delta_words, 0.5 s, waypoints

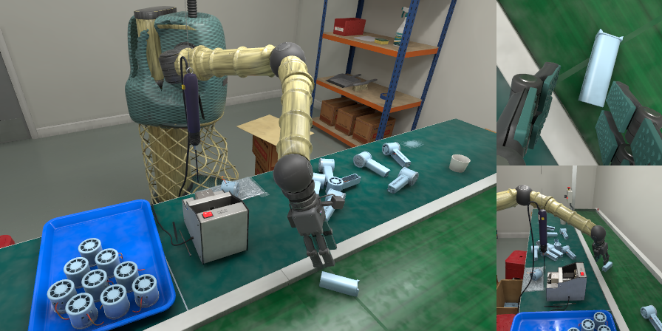R 201 593 569, 40 90 -14, -31 -1 -95, 46. Camera 672, 1 52 85, 100 -2 0

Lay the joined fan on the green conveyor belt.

R right 14 down 7 near 25 tipright 2
